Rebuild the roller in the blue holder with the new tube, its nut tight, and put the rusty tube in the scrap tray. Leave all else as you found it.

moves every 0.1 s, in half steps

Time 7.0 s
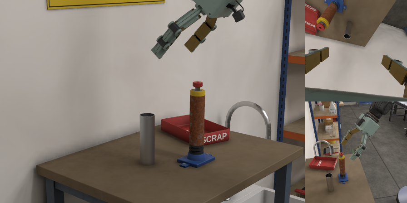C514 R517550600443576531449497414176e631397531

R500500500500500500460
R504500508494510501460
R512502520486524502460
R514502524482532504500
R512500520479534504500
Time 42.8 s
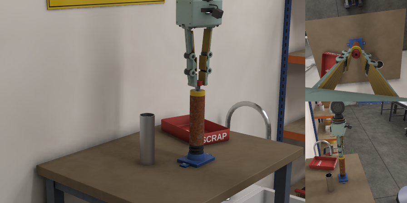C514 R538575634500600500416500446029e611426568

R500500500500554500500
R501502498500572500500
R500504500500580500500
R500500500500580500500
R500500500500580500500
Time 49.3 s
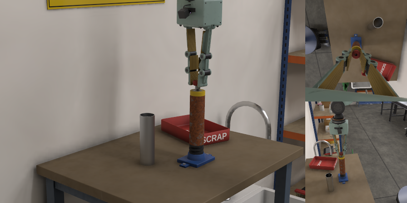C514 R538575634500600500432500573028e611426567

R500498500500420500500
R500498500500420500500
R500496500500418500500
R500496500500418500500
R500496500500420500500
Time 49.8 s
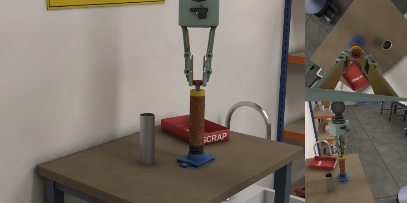C514 R538575634500600500400500505028e611426567

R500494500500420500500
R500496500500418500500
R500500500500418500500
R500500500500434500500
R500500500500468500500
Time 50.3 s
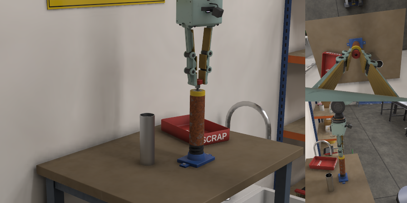C514 R538574634500600500419500441028e611425567

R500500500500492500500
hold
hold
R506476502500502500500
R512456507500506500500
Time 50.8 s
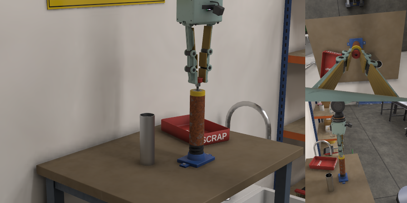C514 R538573634500600500420500441028e612425567

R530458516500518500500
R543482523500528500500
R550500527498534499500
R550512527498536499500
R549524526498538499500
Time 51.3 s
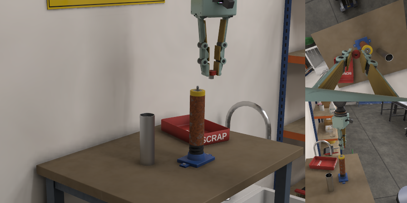C514 R550569640500600500406499466028e619421568

R547530524501538498500
R542536521501536498500
R539542521501536498500
R535546520501538498500
R533548516501538498500
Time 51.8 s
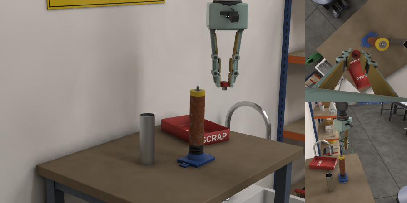C514 R560578646500600499400500498028e622423575

R532552515501538498500
R529554515502536501500
R524558514502536501500
R523558513500538500500
R520560511501538498500
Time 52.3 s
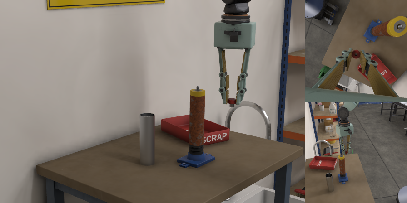C514 R568595650500600499407500537028e622429582

R518564509501538498500
R515564507503536500500
R514566508502536501500
R511566506502538501500
R509568505500538500500
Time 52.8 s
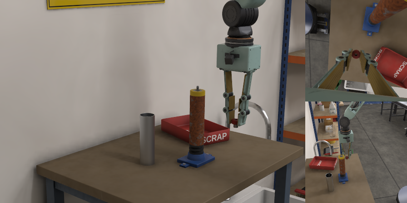C514 R572613652500600500426500567028e619438590

R508568503500536500500
R508570503503534500500
R504568501503528500500
R502566501502520501500
R500552500
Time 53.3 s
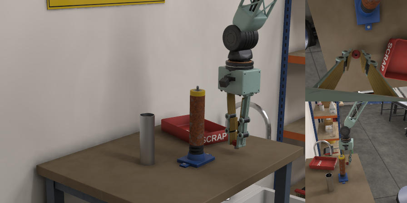C514 R573632653500600500445501584028e615450598

R500534500502502501500
R501514498
hold
hold
R500502500500500500518
hold
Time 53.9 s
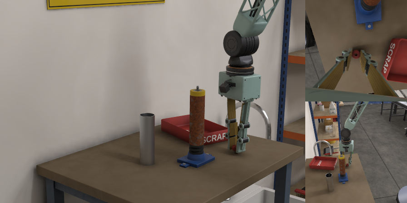C514 R573635653500600500445500584028e614453599

hold
hold
R500498500
hold
hold
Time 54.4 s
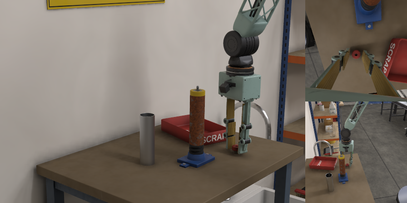C514 R573635653500600500445499584046e614453599

hold
R500472500500500500522
R500442500500504500500
R498422499505514504500
R496424499508526506500
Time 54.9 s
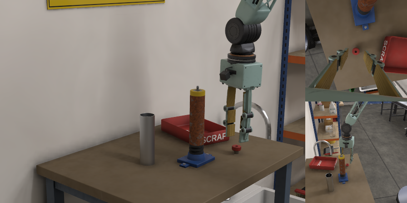C514 R573624653499600502449497586058e617445595

R497426498508532509500
R495428496507534511500
R494432495507534511500
R492432494509536512500
R491430493507536513500
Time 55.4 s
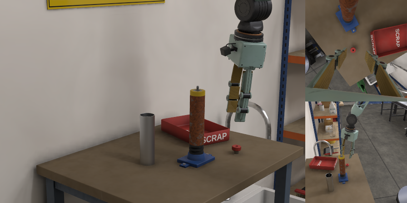C514 R571603651490599514484485598068e624429583

R489430491506534515500
R484430488506532515500
R482432484506532515500
R479432481505532517500
R476434481504532518500
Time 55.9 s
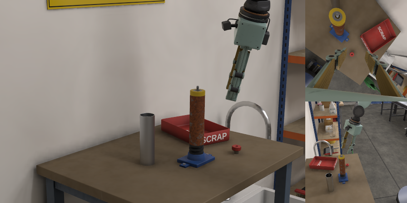C514 R567584647481595524518479596068e631415570

R472434478502532520500
R465436473501532521500
R460442466500530523500
R453450463500528523500
R444464458499528524500
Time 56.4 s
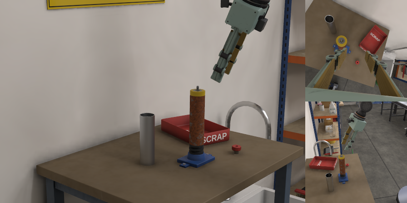C514 R556569639470590533549485586068e635405556

R438480456497526526500
R439504462496524528500
R442526470496522525500
R451548482498516519500
R462556493499510512500
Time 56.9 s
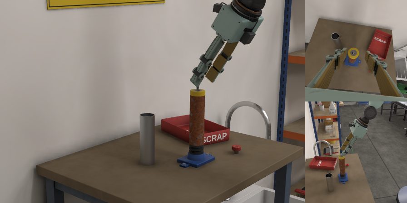C514 R543573632460584538566498575068e628407553

R474552500
R486542502
R493522502
R500508500
hold
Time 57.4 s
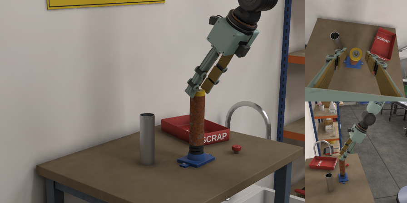C514 R540582632459583538567500574068e622412557

hold
hold
R500500500500500500460
R499500502500500500460
R499500502500500500460
R500500500500500500460
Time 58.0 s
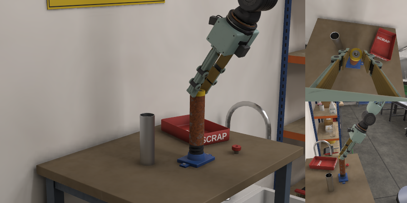C514 R540582632459583538567500574046e622412557

R500498500500500500460
R500498500500500500490
R500500500500500500490
R500500500500500500490
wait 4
R500476500
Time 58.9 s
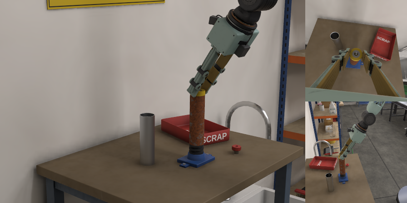C514 R540581632459583538567500574046e622412557

R500452500
R501438498
R504440495
R525452479
R547470460
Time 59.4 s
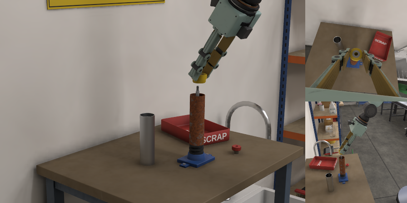C514 R542568630459583537567500574046e631404550

R560508450
R564544448
R557570453498502499500
R549580457
R542590467
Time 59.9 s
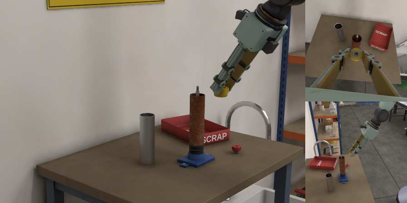C514 R557579617458582539568500573046e631404549

R535594472
R529598477
R523598480
R518600486
R514602488
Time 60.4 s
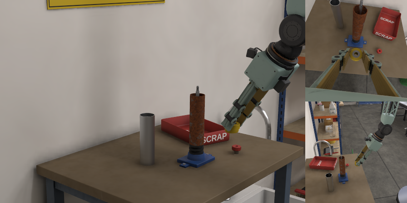C514 R565605612459583538568500573046e616420564

R509602492
R508598493
R507586495
R504570498
R501548498
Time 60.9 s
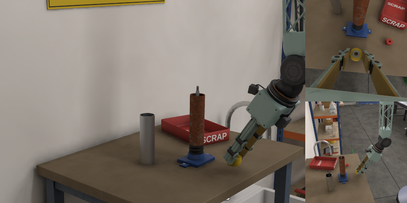C514 R566630610459583538568500573046e601442578

R500530500
R501512498
R500504500
hold
hold
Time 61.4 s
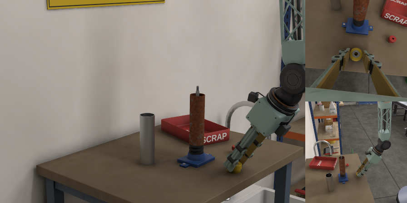C514 R566634610459583538568500573046e599446580

R500500500500500500522
hold
hold
hold
hold
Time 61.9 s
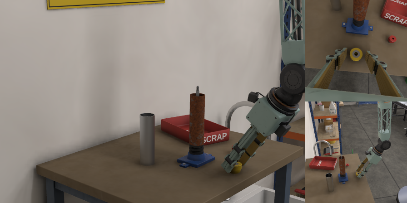C514 R566634610459583538568500573068e599446580

hold
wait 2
R504472495500500500504
R505442494
R491418505
R470414525
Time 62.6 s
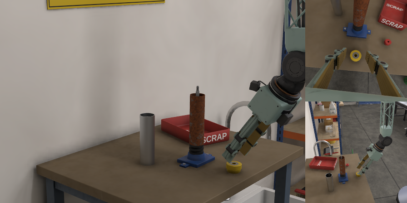C514 R566623610459583538568500573072e605435574

R451416540
R440420550
R434430555500498500500
R431438558
R435460553
